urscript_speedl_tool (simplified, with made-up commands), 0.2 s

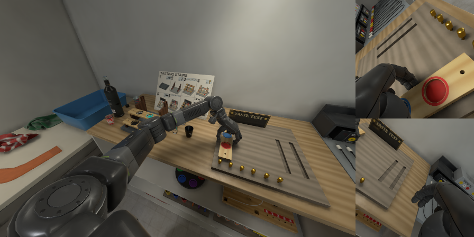R 473 279 37, 3 100 8, 37 -9 92, 72, tips 15 3 125, 24 90 126, 6 90 125, -10 40 66, -21 39 59. L 247 474 440, 0 100 0, -93 0 37, 66, tips 15 -6 124, 23 -87 125, 6 -87 125, -10 -40 66, -22 -39 60. Base. Head 37 34. Camera 512, -2 59 80, 100 3 0

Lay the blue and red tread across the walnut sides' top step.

right: speedl(in_tool([0.000, 0.000, 0.000, 0.00, 0.00, 0.00]), a=5)
right: rq_move(64)
right: set_thumb([0.000, 0.000, 0.000])
right: set_index([0.000, 0.000, 0.000])
right: set_middle([0.000, 0.000, 0.000])
right: set_ring([0.000, 0.000, 0.000])
right: set_little([0.000, 0.000, 0.000])
left: speedl(in_tool([0.000, 0.000, 0.000, 0.00, 0.00, 0.00]), a=5)
left: rq_move(109)
left: set_thumb([0.000, -0.015, 0.000])
left: set_index([0.000, 0.013, 0.000])
left: set_middle([0.000, 0.013, 0.000])
left: set_ring([0.000, 0.000, 0.000])
left: set_little([0.000, 0.000, 0.000])
set_base([0.000, 0.000, 0.00])
set_head([0.00, 0.00])
